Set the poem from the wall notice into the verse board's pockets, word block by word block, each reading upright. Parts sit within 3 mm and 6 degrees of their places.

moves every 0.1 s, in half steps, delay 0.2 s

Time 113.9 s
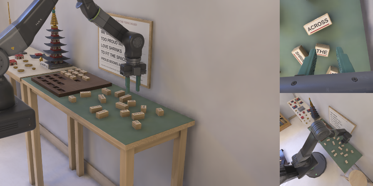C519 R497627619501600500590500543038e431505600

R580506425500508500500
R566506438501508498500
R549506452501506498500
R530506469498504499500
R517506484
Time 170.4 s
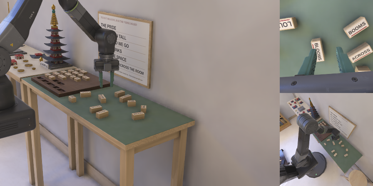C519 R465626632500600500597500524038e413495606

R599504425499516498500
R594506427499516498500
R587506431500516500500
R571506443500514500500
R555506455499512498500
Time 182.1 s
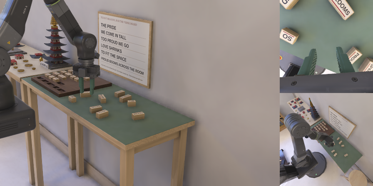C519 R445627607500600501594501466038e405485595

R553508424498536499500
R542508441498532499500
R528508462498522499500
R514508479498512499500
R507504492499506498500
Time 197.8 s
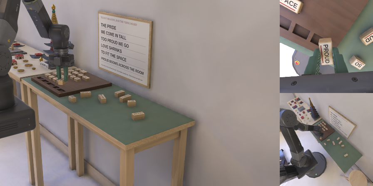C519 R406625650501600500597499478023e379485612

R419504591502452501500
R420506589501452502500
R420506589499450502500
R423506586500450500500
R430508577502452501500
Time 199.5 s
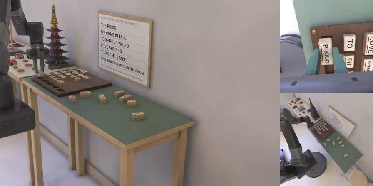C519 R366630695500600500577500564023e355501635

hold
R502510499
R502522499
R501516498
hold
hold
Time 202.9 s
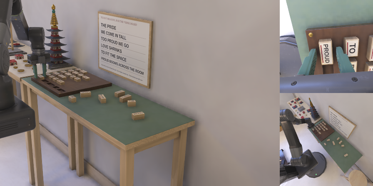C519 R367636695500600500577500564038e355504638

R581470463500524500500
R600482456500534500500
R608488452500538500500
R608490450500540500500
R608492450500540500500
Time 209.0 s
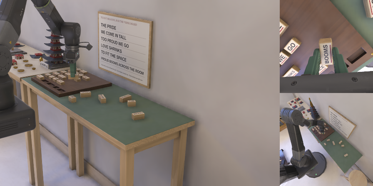C519 R414625669500600499493499400023e384493622

R391506539502562501500
R398508535502560501500
R415510527501554502500
R436510521499546502500
R461510514500532500500
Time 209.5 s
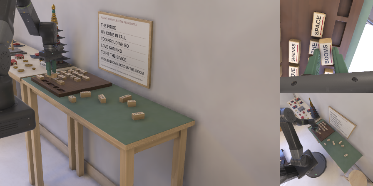C519 R384628680501600500440500420023e366494627

R479510506502520501500
R491504502
R498500499
R501498498500500500500
hold
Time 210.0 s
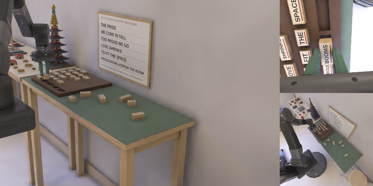C519 R376630683500600500424500435023e361497630

R501500498
R499510498
R498520499499500502500
R500514500
R501504498
hold
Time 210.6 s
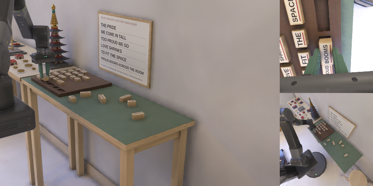C519 R376633683499600500424499435023e361498632

hold
R501498498
hold
hold
R503498497
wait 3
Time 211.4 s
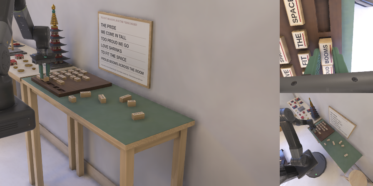C519 R376633683499600500424499435023e361498632

R499500498
R501504498
R501506498
R500506500
R500506500
R501506498
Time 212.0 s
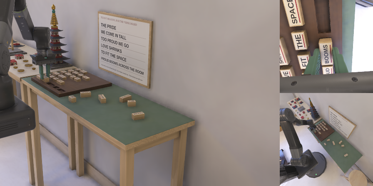C519 R376634683499600500424499435023e361499633

R499506498
R499506498
R501504498
R501502498
hold
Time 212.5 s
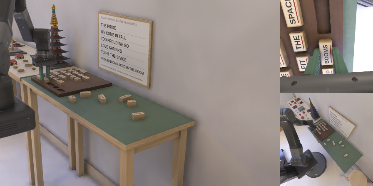C519 R376636683499600500424499436023e361500634

hold
R499498498500500500515
hold
hold
hold
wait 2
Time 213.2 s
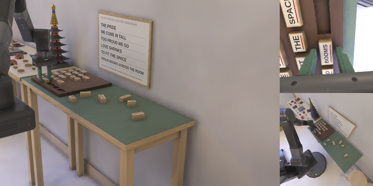C519 R376637683499600500424499436038e361501635

R501488498
R506474495
R527464485500494500500
R554462472500484500500
R580472461500472500500
R597482451500462500500
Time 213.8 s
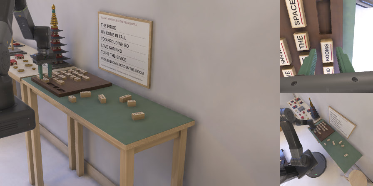C519 R379632682499600500425499434038e362498631

R605488447501456498500
R607490446501454498500
R607492448500452500500
R607492448500452500500
R607494446501452498500
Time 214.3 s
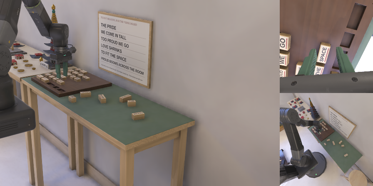C519 R405627669500600500453500412038e377493624

R607496446501452498500
R609498448501452498500
R609500448501452498500
R607502446498454499500
R605502445498454499500
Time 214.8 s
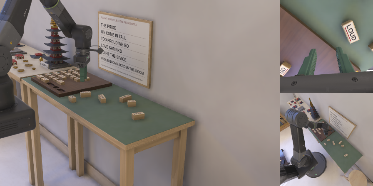C519 R435626655499600501497501400038e395493617

R605504447501452498500
R606504450501452498500
R602506450499452498500
R593508452501454498500
R576508460500458500500
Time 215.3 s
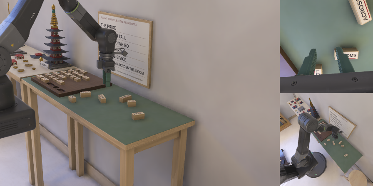C519 R465627641499600500541501409038e413498611

R560508472500464500500
R539508482501474498500
R520506487499484498500
R508502494
hold
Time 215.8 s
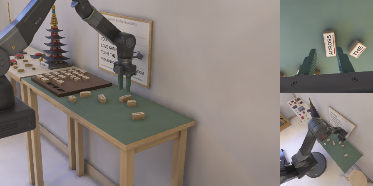C519 R484630631499600501571501429038e425504607

hold
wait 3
R498498501
hold
hold
hold
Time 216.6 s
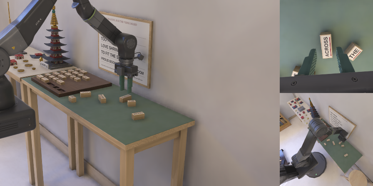C519 R485630631500600500573500431038e426505607

R498510499
R498522499
R499530498
R499532498
R499526498
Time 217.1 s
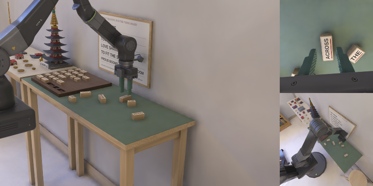C519 R485634631500600500573500431038e427506607

R498516499
R498506499
hold
hold
R498498499500500500472
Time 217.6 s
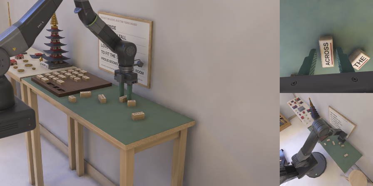C519 R485639631500600500573500431038e429510609

hold
hold
hold
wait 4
R501486498
R496472499
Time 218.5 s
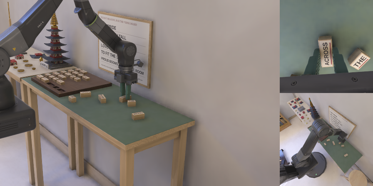C519 R485639631500600500573500431023e429510609

R479456506
R458446517
R427452529500508500500
R401470538500518500500
R390482543500534500500
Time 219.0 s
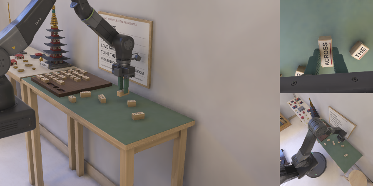C519 R481630632500600500573500431023e423503608

R387488544502550501500
R387492544502556501500
R387494544499560502500
R387496544499560502500
R387498544502560501500
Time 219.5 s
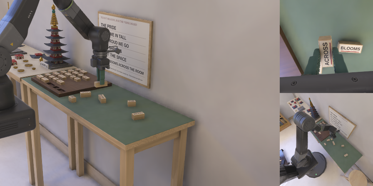C519 R452625644501600500544500410023e404494612

R387500544502562501500
R387502544502562501500
R387504544501560502500
R389506545501560502500
R392508542500560500500
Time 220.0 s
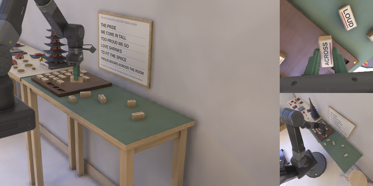C519 R420625657501600500487500401023e386490617

R400510537500560500500
R418510530501554502500
R439510524501546502500
R460510515502534501500
R477510508502520501500
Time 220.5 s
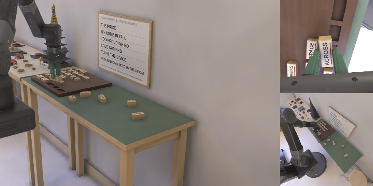C519 R393628668500600500436500423023e370491623

R491506502500510500500
hold
hold
hold
R500498500
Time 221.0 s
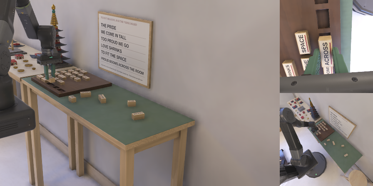C519 R387630670500600500423500436023e367493626

R500504500
R499516498
R499520498501500502500
hold
R501500498500500500500
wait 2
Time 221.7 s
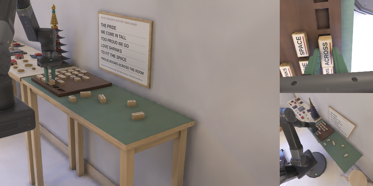C519 R386634670499600500423499436023e367495628

R502500499
R502504499
R502506499
R502506499
R501506498
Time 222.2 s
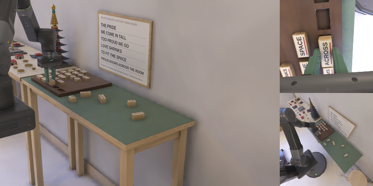C519 R387634670500600500423500436023e367495628

R499506498
R501508498
R501508498
R501504498
hold
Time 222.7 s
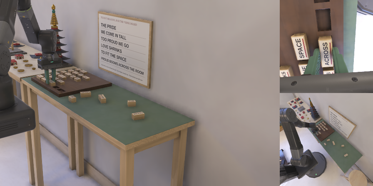C519 R387637671500600500423500436023e367497630

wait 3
R501498496
hold
hold
R501500498500500500515
hold
hold
R501498498
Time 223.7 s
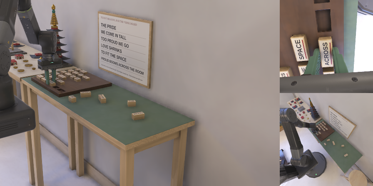C519 R387637670500600500423500436023e368497630

hold
hold
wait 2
R501486498
R506472495
R530464482500496500500
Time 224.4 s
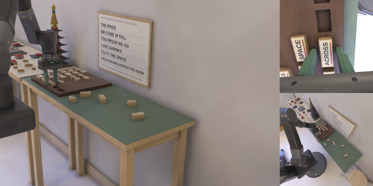C519 R387637670500600500423499436038e368497631

R558462467500490500500
R587470452500480500500
R606482443500474500500
R615488440500470500500
R618490438501468498500
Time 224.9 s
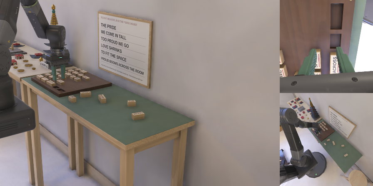C519 R402628662499600500431499428038e375491622

R618492437501468498500
R616494438500466500500
R616498438498466499500
R618500438499468498500
R618500438501468498500
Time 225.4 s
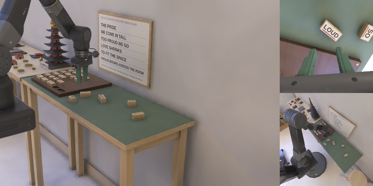C519 R435626646499600500456500410038e394490614

R618502438501468498500
R618504438499468498500
R615506440499466498500
R611508441501466498500
R604508445501468498500
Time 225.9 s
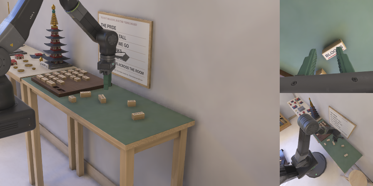C519 R467627629499600500485500401038e413495606

R586508456498472499500
R566508467498476499500
R542508477501482498500
R523508486501490498500
R508504494
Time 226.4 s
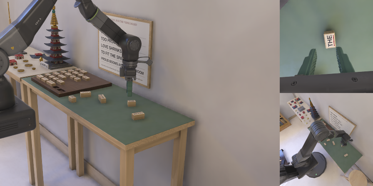C519 R491630617499600500513500401038e429503599

hold
hold
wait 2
R498498501
R497498503500498500500
hold
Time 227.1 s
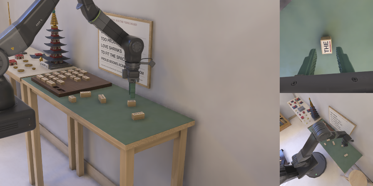C519 R493631616500600500515500401038e431505599

hold
hold
R499510498
R499522498
R499530498
R498532499
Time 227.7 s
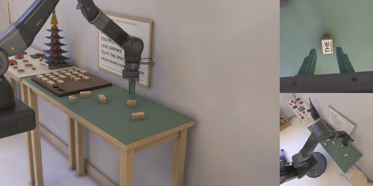C519 R493631616500600500516500401038e431505599

R498524499
R498516499
hold
hold
R500498500501500498472
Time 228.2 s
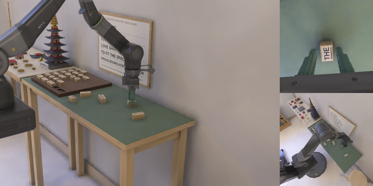C519 R493639616500600500516500401038e435510601

hold
R498498499
hold
hold
hold
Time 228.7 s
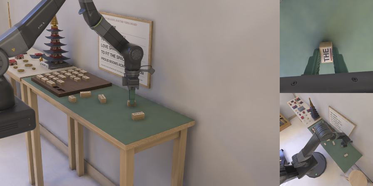C519 R493639616500600500516500401023e434510601

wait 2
R498486499
R496472501
R479456506
R458446517499502502500
R428454531499506502500
R404470543500512500500
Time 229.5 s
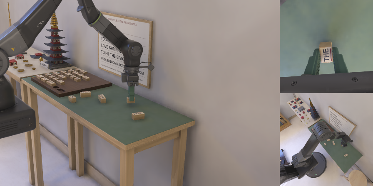C519 R491634616500600500516500401023e431506600

R392482548500520500500
R388488549500530500500
R388492549500534500500
R388494549499536502500
R390496549501538502500
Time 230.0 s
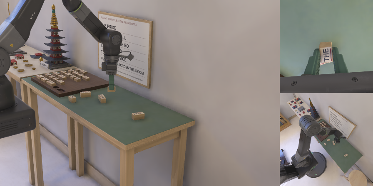C519 R466626628500600500500500400023e414494604

R390498549502536501500
R389500547502536501500
R389502547502538501500
R390504549499538502500
R392506550499536502500
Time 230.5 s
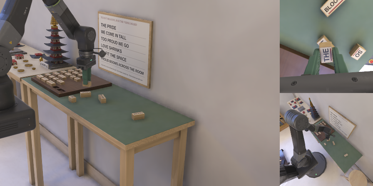C519 R435625641500600500466500406023e395489610

R395508545502536501500
R402508542502536501500
R419510535501532502500
R438512526501528502500
R461510518502520501500
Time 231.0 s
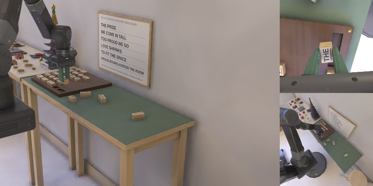C519 R406627654501600500435500424023e378488617

R478508510500512500500
R491506504500506500500
hold
hold
hold
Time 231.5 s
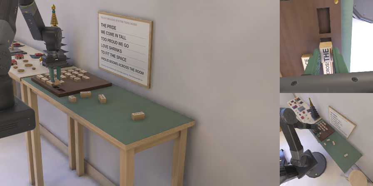C519 R396630659500600500424500436023e373490621

hold
hold
R501498496
R502498494
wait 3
R501512498499502502500
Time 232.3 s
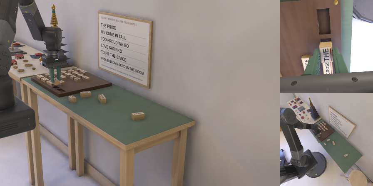C519 R396630659500600500424500436023e373490621

R501524498
R501516498
hold
hold
hold
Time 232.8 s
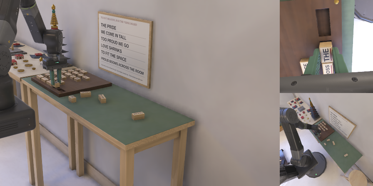C519 R396634659499600500423499436023e374492624

R501500498
R501504498
R500506500
R500506500
R501506498
R499506498
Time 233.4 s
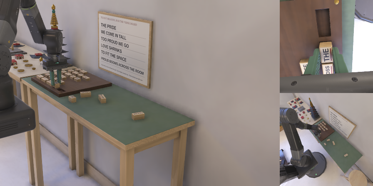C519 R396634659499600500423499436023e374493625

R499506498
R501506498
R501506498
R501504498
hold
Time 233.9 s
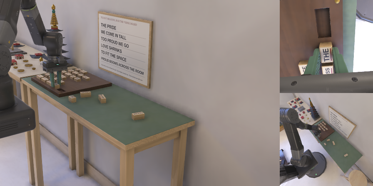C519 R396636659499600500423499436023e374494626

hold
R499498498500500500515
hold
hold
hold
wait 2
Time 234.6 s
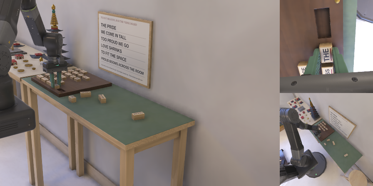C519 R396637659499600499423499436029e374495627

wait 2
R501486498
R506474493
R528464477502494501500
R552462459502488501500
R576470441500478500500
